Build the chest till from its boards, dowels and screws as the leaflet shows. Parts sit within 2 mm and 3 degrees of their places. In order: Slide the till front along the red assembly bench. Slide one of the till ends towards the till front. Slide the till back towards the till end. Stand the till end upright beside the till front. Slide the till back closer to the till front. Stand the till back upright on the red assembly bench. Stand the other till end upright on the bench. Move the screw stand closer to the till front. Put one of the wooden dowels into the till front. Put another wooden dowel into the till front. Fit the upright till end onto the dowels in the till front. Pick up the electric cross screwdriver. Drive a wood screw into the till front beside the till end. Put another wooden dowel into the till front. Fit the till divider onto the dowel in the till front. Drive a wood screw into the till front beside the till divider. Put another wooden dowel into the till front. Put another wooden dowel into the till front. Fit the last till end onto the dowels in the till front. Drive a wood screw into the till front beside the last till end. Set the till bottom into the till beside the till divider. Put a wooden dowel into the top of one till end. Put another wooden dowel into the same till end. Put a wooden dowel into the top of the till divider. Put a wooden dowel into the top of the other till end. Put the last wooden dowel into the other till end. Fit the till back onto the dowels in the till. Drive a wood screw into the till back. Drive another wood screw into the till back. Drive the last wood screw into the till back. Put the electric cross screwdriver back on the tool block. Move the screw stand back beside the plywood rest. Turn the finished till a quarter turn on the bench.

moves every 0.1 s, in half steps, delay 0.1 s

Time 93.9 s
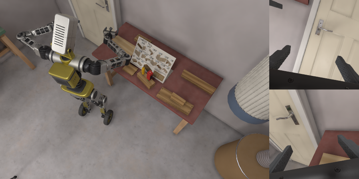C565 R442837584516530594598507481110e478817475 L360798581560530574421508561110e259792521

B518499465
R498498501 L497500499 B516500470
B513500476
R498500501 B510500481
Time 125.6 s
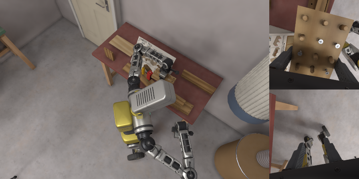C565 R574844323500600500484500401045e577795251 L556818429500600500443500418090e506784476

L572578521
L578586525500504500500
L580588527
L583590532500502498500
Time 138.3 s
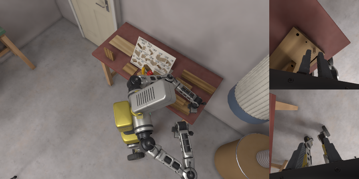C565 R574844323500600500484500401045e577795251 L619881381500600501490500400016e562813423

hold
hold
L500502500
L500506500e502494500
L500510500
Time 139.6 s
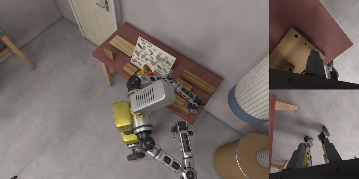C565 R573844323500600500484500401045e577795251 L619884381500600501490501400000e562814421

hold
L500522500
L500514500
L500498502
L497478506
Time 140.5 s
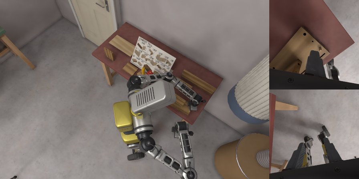C565 R574844323500600500484500401045e577795251 L619878387500600501493501400003e561811428

L493494616500488500500e468486569
L491500620500488502500e462486565
L491502624500490502500e463492557
L489506623500490500500e461492553
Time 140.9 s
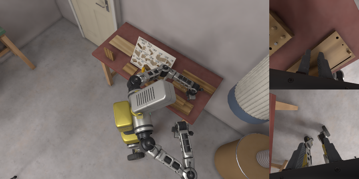C565 R574844323500600500484500401045e577795251 L617875415499600500502500400018e552808447

L489506619500488500500
L488502613500488500500
L492500588500492500500
L497500558500496500500
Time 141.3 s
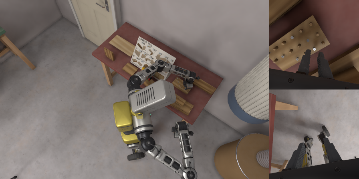C565 R574844323500600500484500401045e577795251 L614876438500600500510500400018e546807454

L500500526
L499500508502498500500
hold
hold
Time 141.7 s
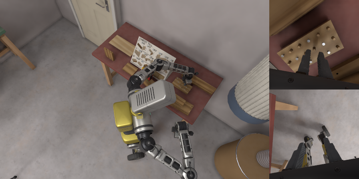C565 R574844323500600500484500401045e577795251 L614876446499600500512500401018e544807455

L502508500
L502516498
L500526498
L498532498
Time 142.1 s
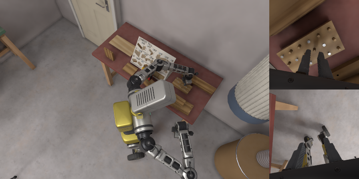C565 R574844323500600500484500401045e577795251 L614878446500600501512501401018e545808454

L498530500
L500522502500502498500
L500514502
L500506502500500500500
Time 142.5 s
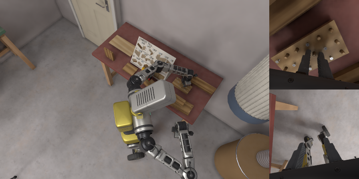C565 R574844323500600500484500401045e577795251 L614884446500600501511501401018e545811453

hold
hold
L500500500500500500482
hold
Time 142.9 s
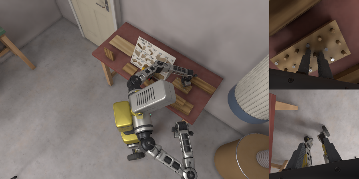C565 R574844323500600500484500401045e577795251 L614885446500600501511501401018e545811453

hold
hold
hold
hold
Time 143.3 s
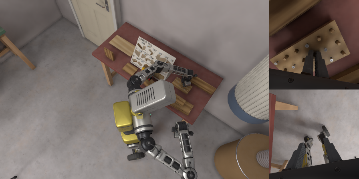C565 R574844323500600500484500401045e577795251 L614885446500600500511500401006e545811453

hold
hold
hold
hold
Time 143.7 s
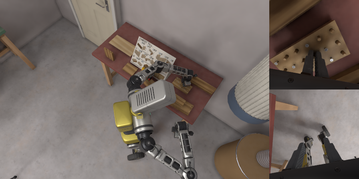C565 R574844323500600500484500401045e577795251 L614885446500600500511500401006e545811453

hold
L500494500
L500484500
L500464498
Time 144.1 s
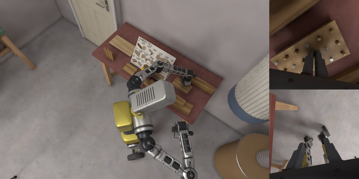C565 R574844323500600500484500401045e577795251 L614884446500600500511501401006e545811453

L501448492500498500500
L507434472500496500500
L514428453500492500500e516468497
L521446426500488500500e530476481
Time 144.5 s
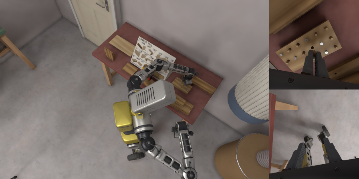C565 R574844323500600500484500401045e577795251 L614874443500600501513501401006e544806455

L525470402498484502500e540492461
L528488388500482502500e545500446
L531498384500480500500
L531504384500482500500
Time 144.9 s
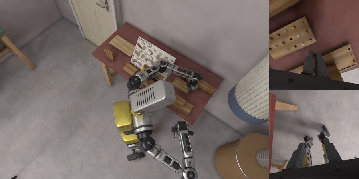C565 R574844323500600500484500401045e577795251 L620865423499600500525501403006e553803447

L528512390500482500500
L523534408500484498500
L519552429498488498500
L512550455498492500500
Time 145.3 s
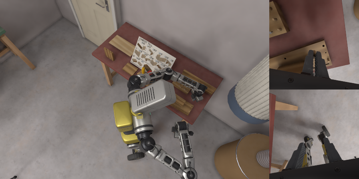C565 R574844323500600500484500401045e577795251 L626871398499600501539501408006e563808427

L508538475
L505522490
L500508498500500498500
hold
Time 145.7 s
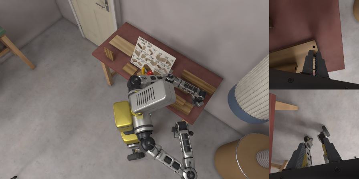C565 R574844323500600500484500401045e577795251 L628878393499600500541500409006e564810422

L500500500
hold
hold
L500506500
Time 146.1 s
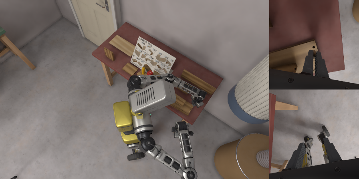C565 R574844323500600500484500401045e577795251 L628878393500600500541500409006e564810422

L502514500
L502522500502500500500
L500526500
L500526502
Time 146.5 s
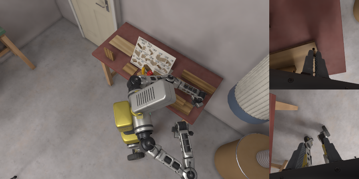C565 R574844323500600500484500401045e577795251 L628881392500600501541501409006e564812421

L500522502
L500516500
L500510500
hold
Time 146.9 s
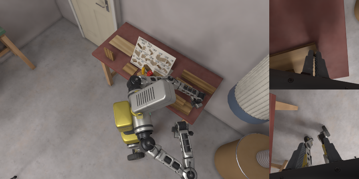C565 R574844323500600500484500401045e577795251 L628885393500600501541501409006e563813419

hold
hold
L500502500
hold
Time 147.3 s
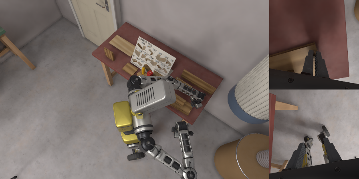C565 R574844323500600500484500401045e577795251 L628885393500600501541501409006e563814418

L500502500500500500515
L500500500500500500510
hold
hold
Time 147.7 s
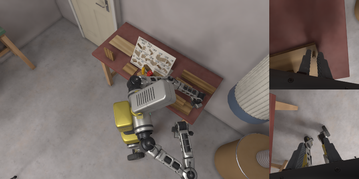C565 R574844323500600500484500401045e577795251 L628886393500600501541501409016e563814419

hold
L500490500
L500482500e503486508
L500478500
L498480498
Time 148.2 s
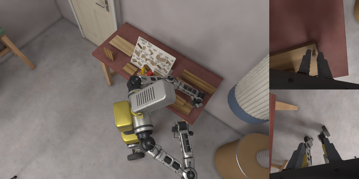C565 R574844323500600500484500401045e577794251 L628883393500600501541501409016e564812420

L500488500
hold
L500500500
L500500498500500500484
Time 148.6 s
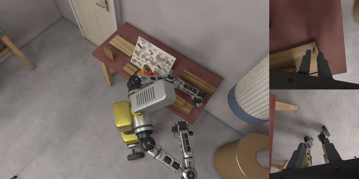C565 R574844323500600500484500401045e577795251 L628881393500600501541501409016e564811421

hold
hold
hold
L500502500
L500506502
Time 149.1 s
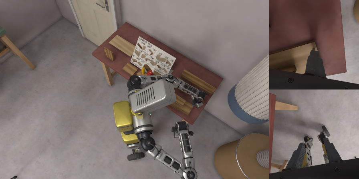C565 R574844323500600500484500401045e577795251 L628881393500600501541501409000e564811421

L498510502
L498516500
L498522500
L498524498
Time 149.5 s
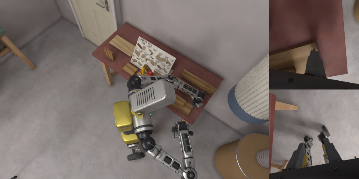C565 R574844323500600500484500401045e577795251 L628883393500600501541501409000e563812420

L498532498
L498532498
L498530498
hold
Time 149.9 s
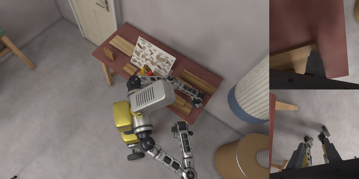C565 R573844323500600500484500401045e577795251 L628884393500600501541501409000e563813419

hold
L500522500
L500514500
L500496500
L500472500498500500500
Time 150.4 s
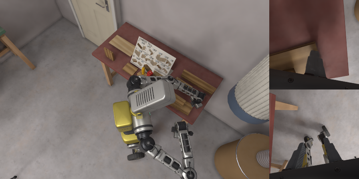C565 R574844323500600500484500401045e577795251 L628884393500600501541501409000e563813419

L494438501496506498500
L486414505497512494540e492464564
L479402508495518491540e483458575
L471404511493524491540e475462576
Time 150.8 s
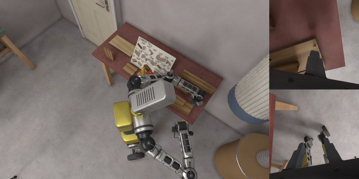C565 R574844323500600500484500401045e577795251 L626870393503600499535498406025e561806432

L463420515491532485500
L452442520490540481500
L440464523490546477500
L431482526490550473500
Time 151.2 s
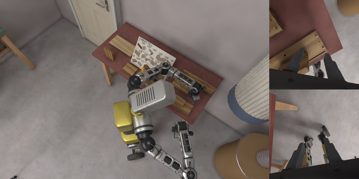C565 R574844323500600500484500401045e577795251 L617854397515598490508488401050e550802451

L431486530493552471500
L435484532495552469500
L435480532495550465500
L435482532497546466500
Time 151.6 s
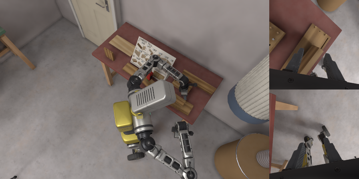C565 R574844323500600500484500401045e577795251 L601850404531592476467487407050e528802468

L441502529501540468500
L450524521501534472500
L465532513502522482500
L479530508501512490500
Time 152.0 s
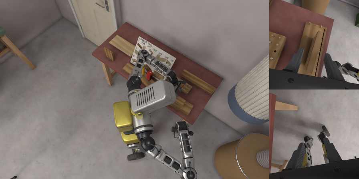C565 R574844323500600500484500401045e577795251 L589852410543583466440498420050e509800474

L492518503500506496500
L498508502
L500502500
hold
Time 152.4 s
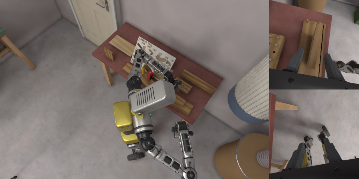C565 R574844323500600500484500401045e577795251 L587855410545582464437501423050e508800475

hold
L502510498
L502522496
L505538494
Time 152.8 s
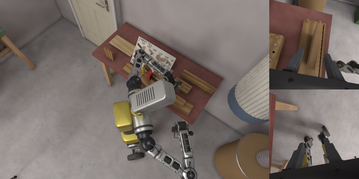C565 R574844323500600500484500401045e577795251 L588857410544582464437500422050e508801474

L507550495
L511550491e519518492
L513546489e523518490
L513536487
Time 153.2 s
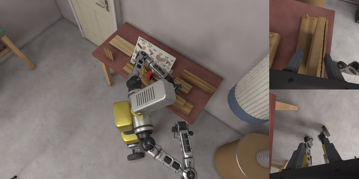C565 R574844323500600500484500401045e577795251 L590868408544582464437500422050e512805473

L511530487
L509520493
L506512497
hold
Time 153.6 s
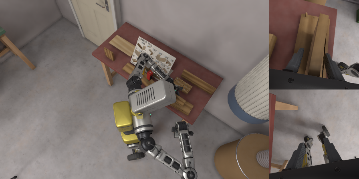C565 R574844323500600500484500401045e577795251 L592873406544582464437500422050e515808471

hold
L500500500500500500460
L500500500500500500460
L500500500500500500462
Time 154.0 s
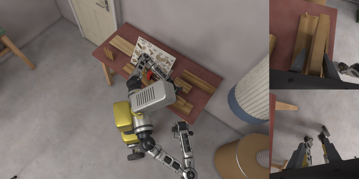C565 R574844323500600500484500401045e577795251 L592873406544582464437500422018e515809471

hold
L500498500
L500494500
L500488500
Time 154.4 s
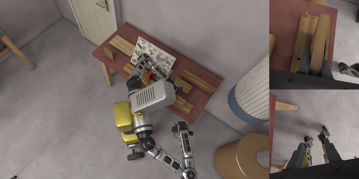C565 R574844323500600500484500401045e577795251 L592873406544582464437500422018e515808471

L500476500
L500464500
L500452500
L500448500
